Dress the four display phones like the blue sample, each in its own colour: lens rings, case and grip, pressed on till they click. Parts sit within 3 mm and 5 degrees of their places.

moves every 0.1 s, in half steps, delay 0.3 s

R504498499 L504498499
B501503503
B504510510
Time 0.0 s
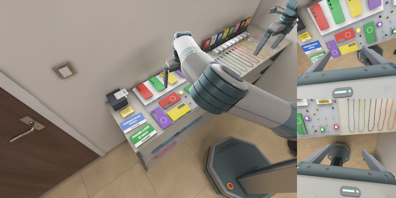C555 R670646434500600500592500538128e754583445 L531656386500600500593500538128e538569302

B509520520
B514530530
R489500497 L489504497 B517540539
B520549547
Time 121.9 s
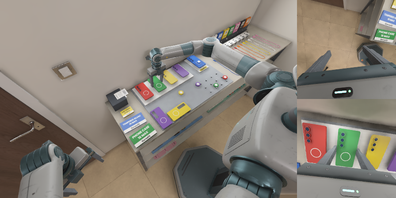C555 R503707430500600501582500557077e587639442 L430656267500600500558500581128e479569201

R503492500
hold
hold
hold
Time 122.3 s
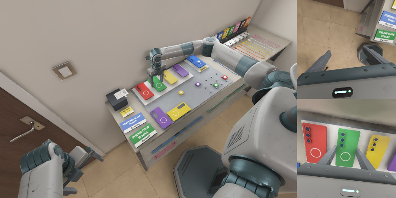C555 R503707430500600501582500557077e587638442 L429656268500600500558500581128e479569201

hold
R503494500497498500510
R503498500
hold
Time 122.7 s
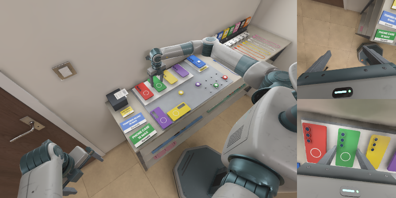C555 R503707430500600501582500557077e587638442 L429656267500600500558500581128e479569201

R503502500
R503490497500502500500
R506474494500504500500
R514466480500514500500
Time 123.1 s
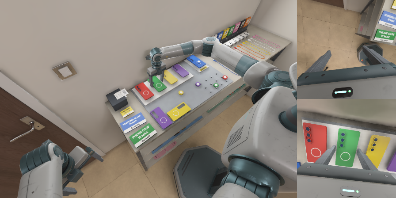C555 R503707430500600500582500557087e587638442 L429656267500600500558500581128e479569201

R526472464500528500500
R536482448500540500500
R541492440500546500500
R541496437500548500500
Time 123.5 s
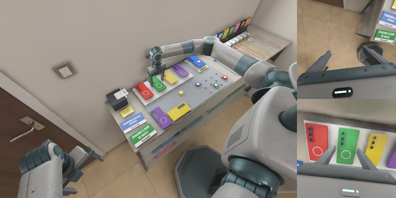C555 R504703427500600500585500552087e588637443 L429656267500600500558500581128e479569201

R541500434500548500500
R543500436499548499500
R543502436499550499500
R543502436499550499500
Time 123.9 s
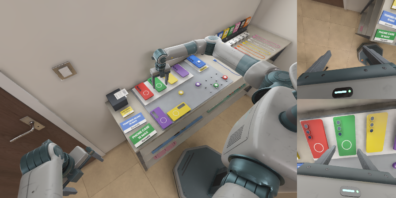C555 R510702417499600501596500528087e591638444 L429656267500600500558500581128e479569201

R543502436500550500500
R543502436499548501500
R543502436499548501500
R543504436497548500500
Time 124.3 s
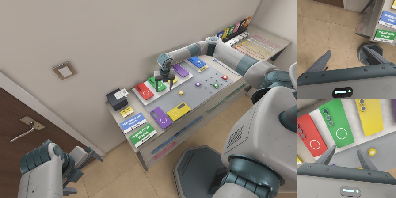C555 R516703407500600501600500501087e593640444 L429656267500600500558500581128e479569201

R543504436499550499500
R541504434499550499500
R541506434499550499500
R541506434500548500500
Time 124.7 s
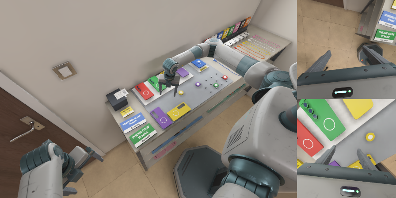C555 R522703398499600500598501478087e594642444 L429656267500600500558500581128e479569201

R543506436500548500500
R544506437500548500500
R543508436499550499500
R541510437499550499500
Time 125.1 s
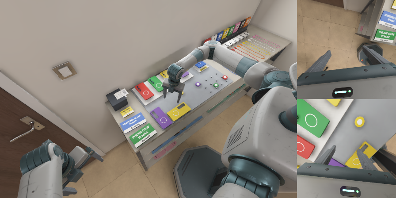C555 R529704386500600501586501449087e592646443 L429656267500600500558500581128e479569201

R541512437499548499500
R537512444500542500500
R530512454499534501500
R521510470499524501500
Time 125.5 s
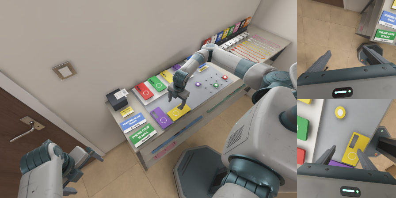C555 R534706378500600500572500430087e590649441 L429656267500600500558500581128e479569201

R514508486
hold
hold
hold
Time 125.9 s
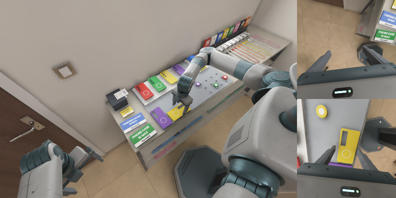C555 R539708370499600500557500418087e588654439 L429656267500600500558500581128e479569201

R501514499
R503528497
R503534497
R504530499
R503518500500500500500
